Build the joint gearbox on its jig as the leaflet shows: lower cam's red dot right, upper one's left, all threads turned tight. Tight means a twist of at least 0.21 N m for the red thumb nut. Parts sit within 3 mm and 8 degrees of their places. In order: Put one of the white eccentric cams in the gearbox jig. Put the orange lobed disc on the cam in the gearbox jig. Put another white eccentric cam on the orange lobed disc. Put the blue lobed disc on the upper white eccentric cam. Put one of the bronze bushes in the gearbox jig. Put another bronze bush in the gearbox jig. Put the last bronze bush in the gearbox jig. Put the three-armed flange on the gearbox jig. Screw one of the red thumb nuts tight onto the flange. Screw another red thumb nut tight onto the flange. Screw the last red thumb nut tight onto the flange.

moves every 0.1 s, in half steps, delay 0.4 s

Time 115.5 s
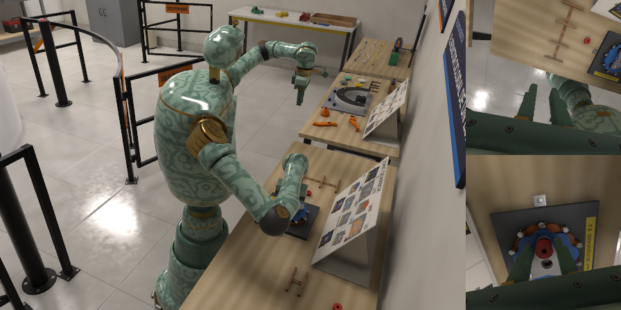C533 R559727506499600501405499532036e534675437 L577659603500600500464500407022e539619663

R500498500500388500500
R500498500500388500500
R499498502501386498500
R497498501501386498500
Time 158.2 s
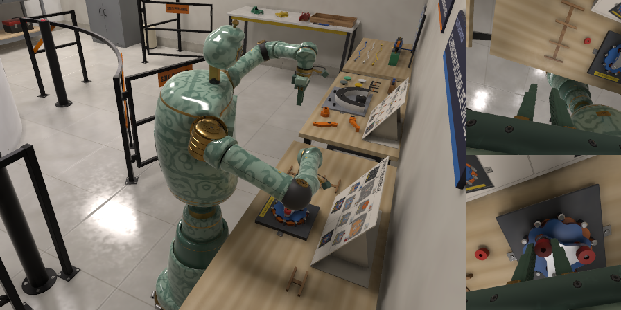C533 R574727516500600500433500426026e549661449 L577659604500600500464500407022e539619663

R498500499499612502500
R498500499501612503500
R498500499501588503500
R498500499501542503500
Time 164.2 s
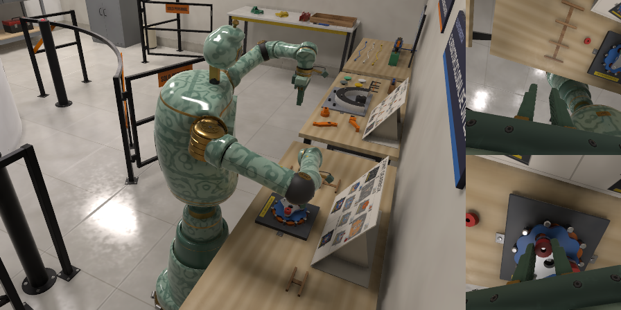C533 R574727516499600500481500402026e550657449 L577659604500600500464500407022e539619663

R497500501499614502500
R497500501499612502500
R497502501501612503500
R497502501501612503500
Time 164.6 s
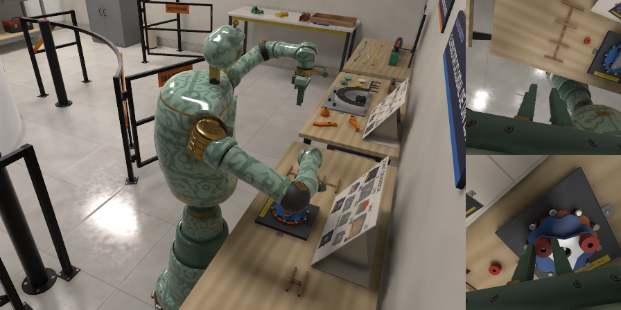C533 R574727516499600500413500451026e548664448 L577659604500600500464500407022e539619663

R497502501499604502500
R498502499499566502500
hold
hold
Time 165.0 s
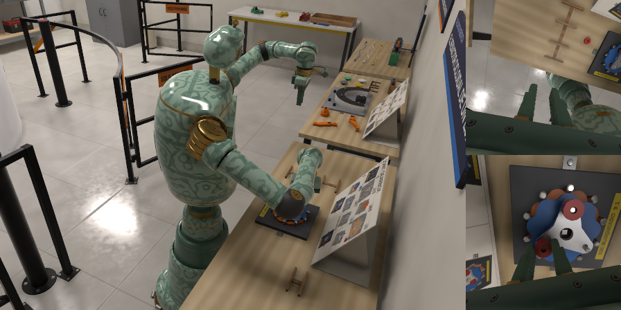C533 R574727516499600500406499535026e545671449 L577659604500600500464500407022e539619663

hold
R498502499502500501510
hold
hold
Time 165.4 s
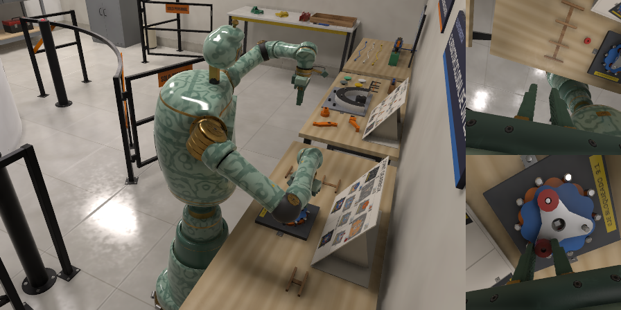C533 R573727516499600500421499561026e544674450 L576659604500600500464500407022e539619663

R499498502
R499498502500472500500
R500498500500426500500
R500498500500396500500
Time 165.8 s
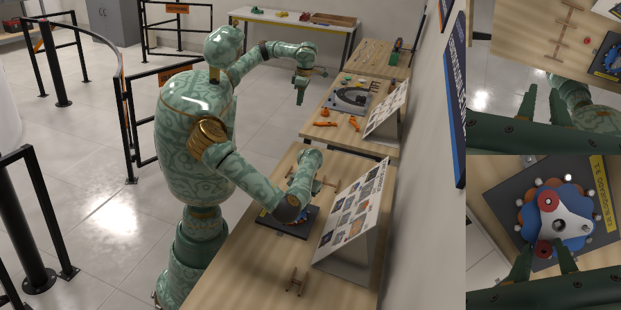C533 R573727516499600501421499561036e544674449 L577659603500600500464500407022e539619663

R500498500501388498500
R500498500501388498500
R498500499500388500500
R499500502502386501500
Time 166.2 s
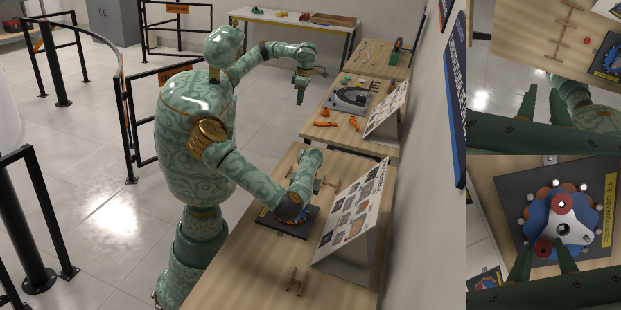C533 R573727516498600500402498517036e546670449 L577659603500600500464500407022e539619663

R499498502502386501500
R500498500501388498500
R498498499501388498500
R498498499502386501500
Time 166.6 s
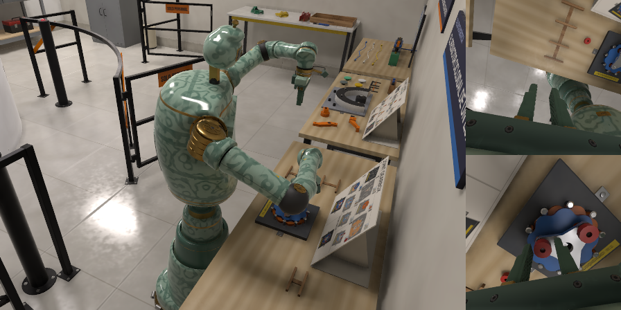C533 R573727516498600500423499436036e549662449 L577659603500600500464500407022e539619663

R500498500502388501500
R500498500501388498500
R500498500501386498500
R499498502503388499500
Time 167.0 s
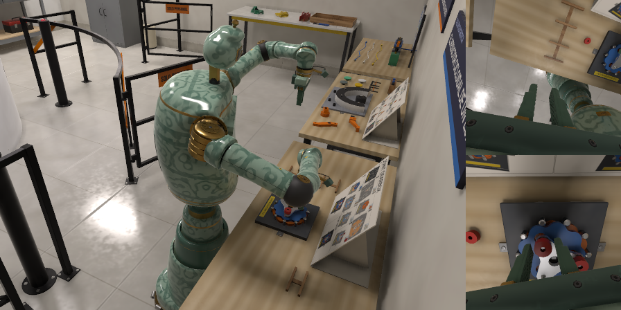C533 R573727516498600500500500400036e551655449 L577659603500600500464500407022e539619663

R499500502503388499500
R498500499501386498500
R498498499500386500500
R500498500500386500500
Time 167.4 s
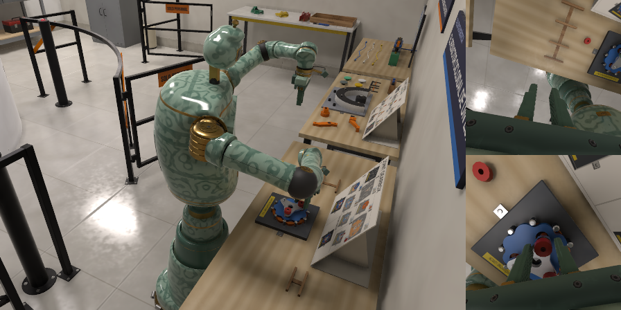C533 R573727516499600501576501435036e553649451 L577659603500600500464500407022e539619663

R500498500501388498500
R500498500503388499500
R498500499500388500500
R500500500500386500500
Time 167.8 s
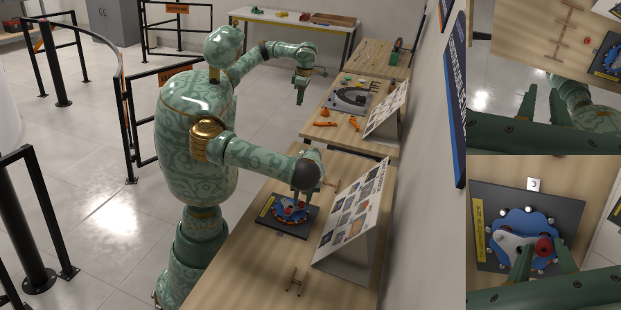C533 R573727516499600500598501518036e554643453 L577659603500600500464500407022e539619663

R499498502500386500500
R500498500501414498500
R498498499500460500500
R498500499500490500464
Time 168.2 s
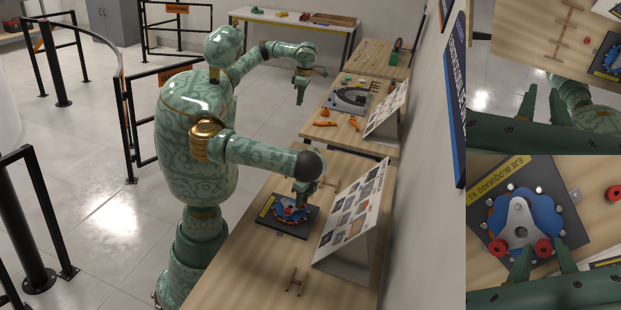C533 R573727516499600500550500587036e555637455 L577659603500600500464500407022e539619663

R500500500500500500500
hold
hold
R498498499500526500500
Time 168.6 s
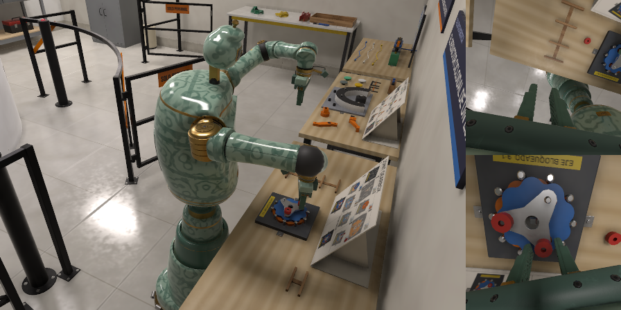C533 R574727516499600500512500599036e556635456 L577659603500600500464500407022e539619663

R498498499499574502500
R498498499499604502500
R498500499499612502500
R498500499499614502500
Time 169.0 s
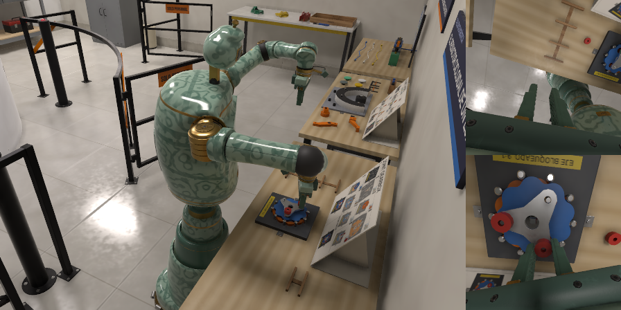C533 R574727516499600501520500598026e555636456 L577659604500600500464500407022e539619663

R498500499499614502500
R498500499499614502500
R498500499499612502500
R498500499499612502500
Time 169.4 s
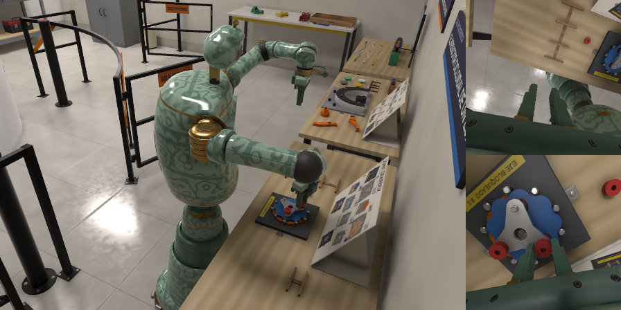C533 R574727516499600501586500551026e555641453 L577659604500600500464500407022e539619663

R498500499499614502500
R498500499501614503500
R498500499501612503500
R498500499501612503500
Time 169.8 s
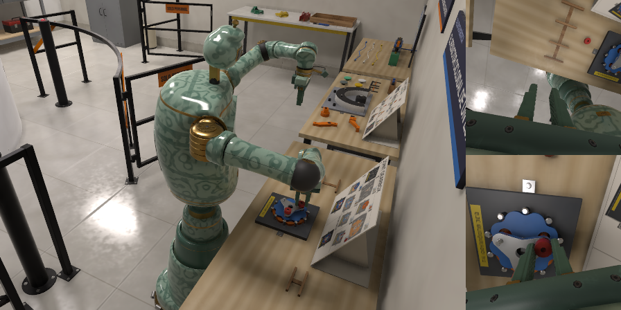C533 R574727516500600501594501467026e553646451 L577659604500600500464500407022e539619663

R498500499501614503500
R498500499501614503500
R498500499499612502500
R498500499499612502500
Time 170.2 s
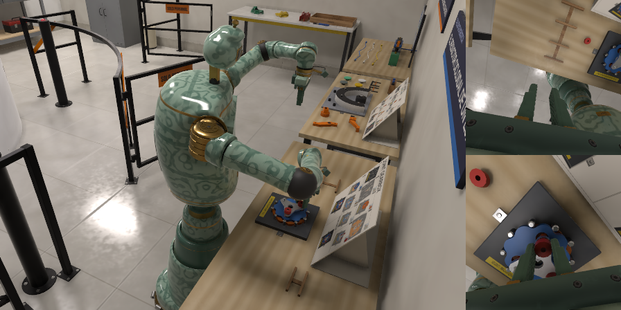C533 R574727516500600500536501407026e552652450 L577659604500600500464500407022e539619663

R498500499499614502500
R498500499499614502500
R498500499499614502500
R498500499499612502500
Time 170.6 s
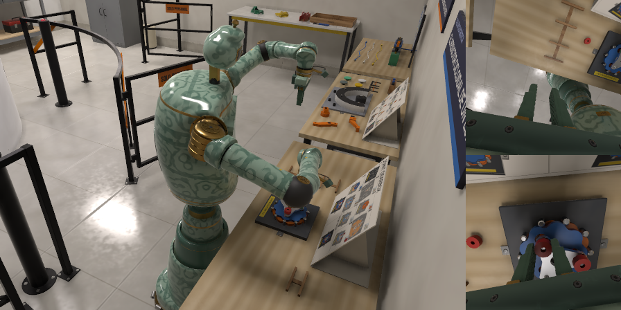C533 R574727516499600500451500413026e549659449 L577659604500600500464500407022e539619663

R498500499499612502500
R498500499499614502500
R498500499499614502500
R498500499501586503500
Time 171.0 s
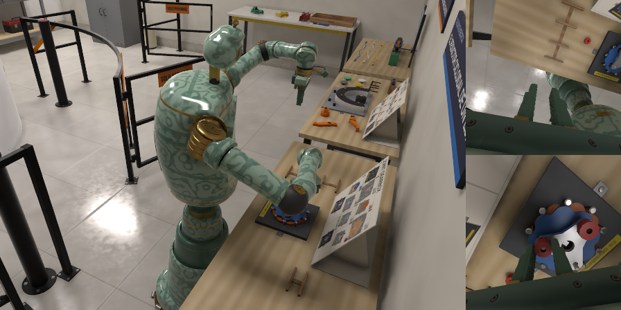C533 R574727516499600500402500481026e547667449 L577659604500600500464500407022e539619663

R498500499501540503500
hold
hold
R498500499500500500510
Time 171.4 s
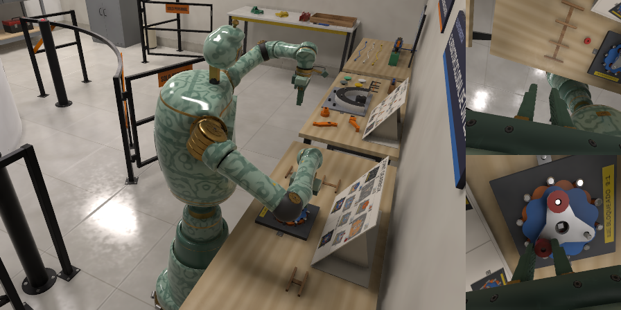C533 R574727516499600500418499557026e544673450 L577659604500600500464500407022e539619663

hold
hold
hold
R499500502502490501500
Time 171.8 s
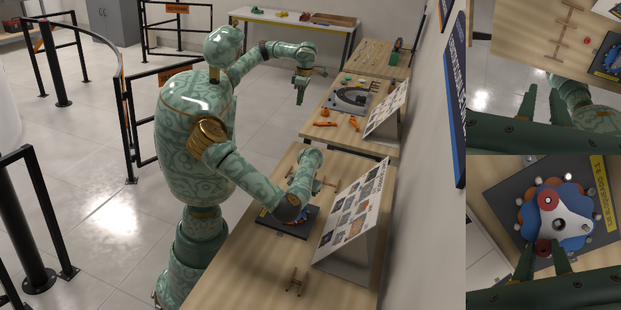C533 R574727516499600500421499561036e544674450 L577659604500600500464500407022e539619663

R500500500502452501500
R498498499500410500500
R498498499500392500500
R500498500501390498500
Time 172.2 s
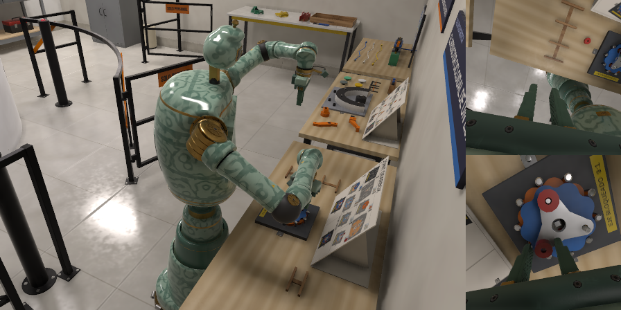C533 R573728516499600501419499559036e544674450 L577659603500600500464500407022e539619663

R500498500503388499500
R500498500500388500500
R500498500501390498500
R499498502503390499500
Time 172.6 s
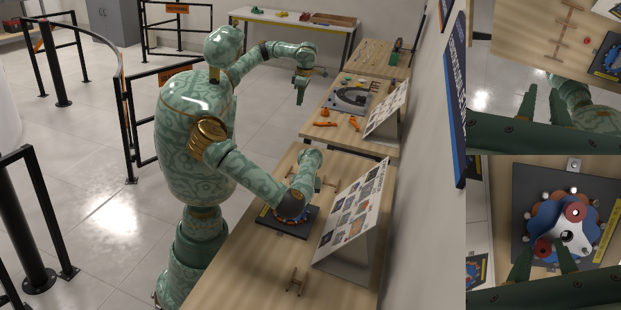C533 R573728516499600500401499487036e547667449 L577659604500600500464500407022e539619663

R498498499500390500500
R498498499500390500500
R499498502503388499500
R499500502503388499500
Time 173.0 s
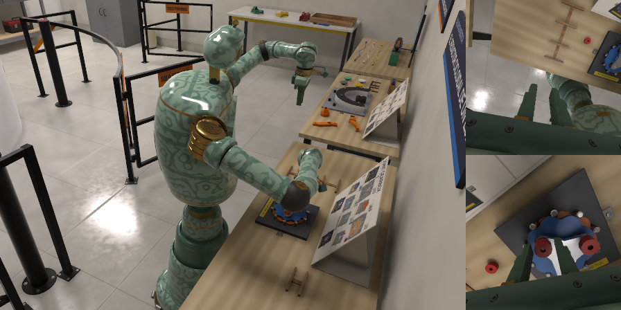C533 R573728516499600501446500416036e549660449 L577659604500600500464500407022e539619663

R500500500501390498500
R500498500501390498500
R500498500500388500500
R500498500500388500500
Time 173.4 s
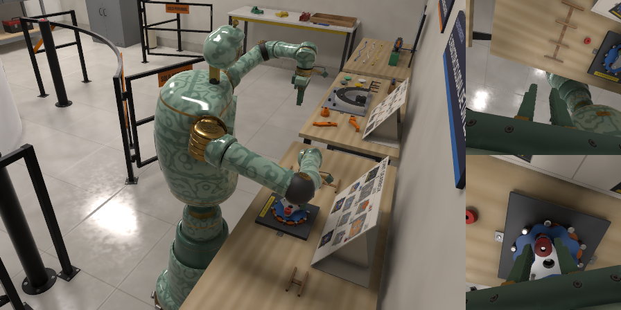C533 R573728516499600501528501404036e551653450 L577659603500600500464500407022e539619663

R500498500503390499500
R498498499503390499500
R497498501500390500500
R499498502500390500500
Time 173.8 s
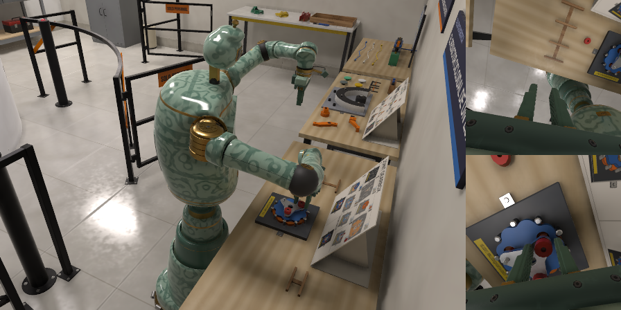C533 R574728516499600500591501458036e553647451 L577659604500600500464500407022e539619663

R500500500501388498500
R500500500501396498500
R498498499500436500500
R498498499500478500464
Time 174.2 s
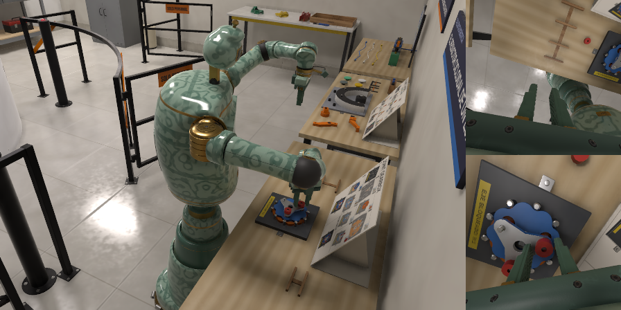C533 R573728516499600500591501541036e555641453 L577659603500600500464500407022e539619663

hold
hold
hold
R500500500500510500500
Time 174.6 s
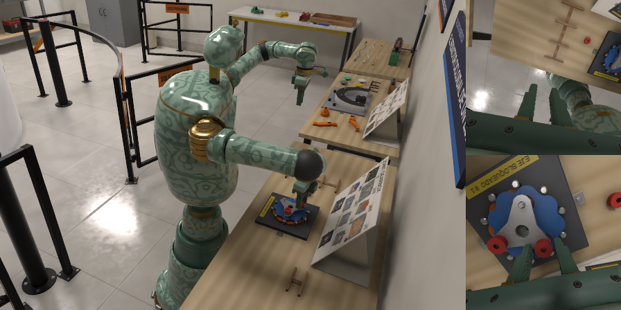C533 R573728516499600500560500580026e555638455 L577659604500600500464500407022e539619663

R500500500499546502500
R498500499499584502500
R498500499499600502500
R498500499499604502500
R498500499499604502500
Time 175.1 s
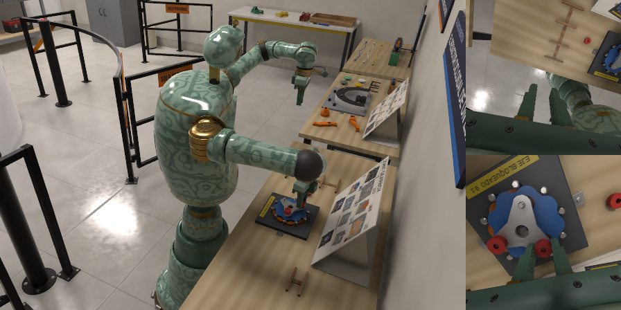C533 R573728516499600500566500575026e555639454 L577659603500600500464500407022e539619663

R498500499499604502500
R498500499499604502500
R498500499499604502500
R497500498499604502500
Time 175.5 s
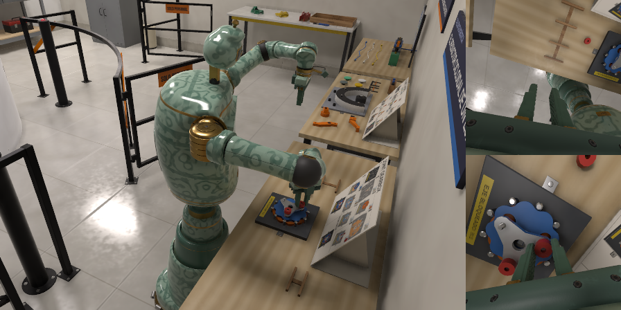C533 R574728516499600501600501509026e554644452 L577659604500600500464500407022e539619663

R497500498501604503500
R497500498501604503500
R497500498501604503500
R497500498501604503500
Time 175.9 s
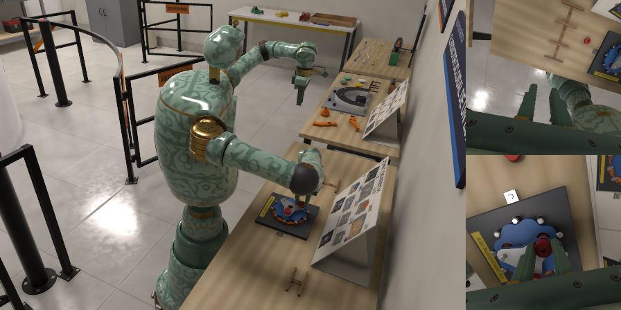C533 R574728516500600500575500434026e552650450 L577659604500600500464500407022e539619663

R496500500501604503500
R496500500501604503500
R496500500501604503500
R496500500499604502500
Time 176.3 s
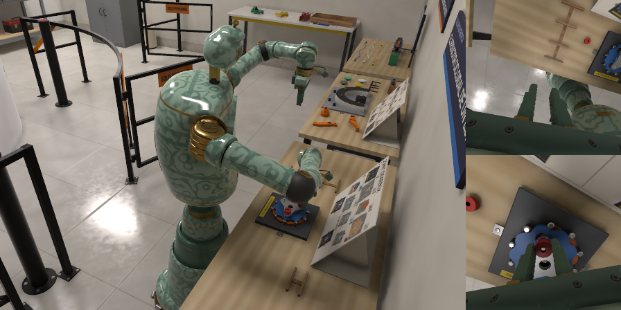C533 R574728516500600500505500400026e551656449 L577659604500600500464500407022e539619663

R496500500499604502500
R497500501499604502500
R497500501501600503500
R497500501501582503500
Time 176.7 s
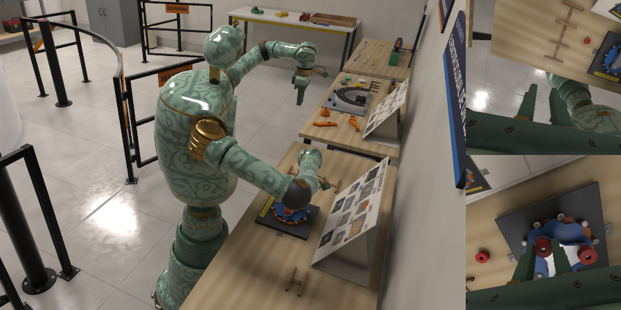C533 R574728516500600500431500427026e548662449 L577659604500600500464500407022e539619663

R498500499499562502500
R498500499499534502500
R497500501500512500500
hold
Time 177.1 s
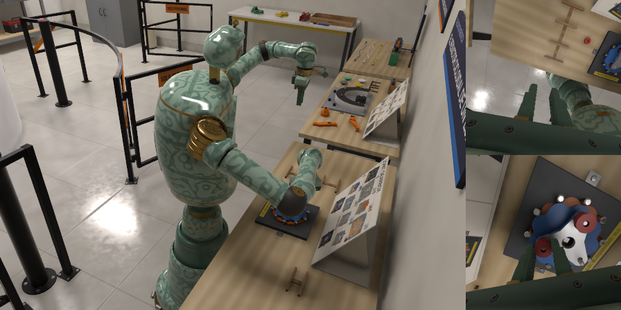C533 R574728516499600501400499494026e546668449 L577659603500600500464500407022e539619663

hold
R498500499500502500510 L502514488500494500516
R498498499 L506530473500486500500
R500486500 L511554451500476500500
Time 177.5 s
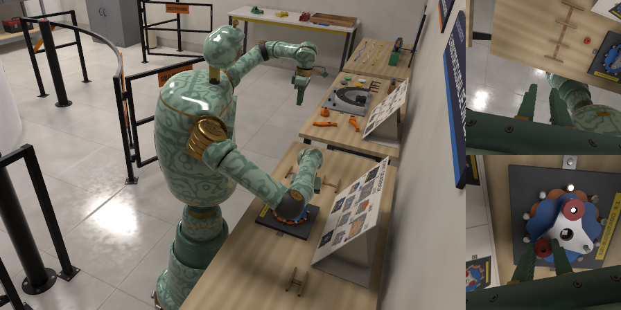C533 R574728516499600500401499515026e546670449 L577659603500600500464500407022e539619663

R500466500 L517576432500466500500
R503438495 L520590422500460500500
R505412487498500499500 L520592419498458499500
R508394477 L519592417498458499500
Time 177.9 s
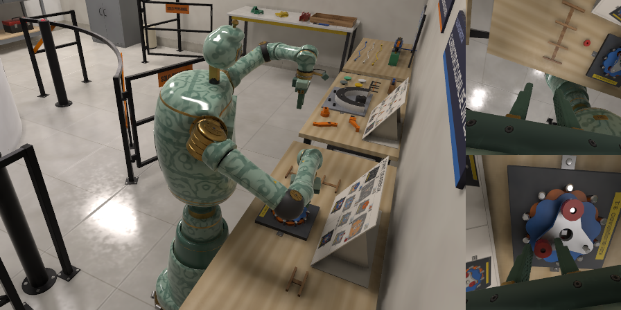C533 R573727516499600500401499516036e546669449 L578664599500600500471500404038e544622660

R514388467 L521594418499458497500
R515386460500498500500 L522596416499458497500
R516386459 L522594416498456499500
R515384460 L521594418498456499500
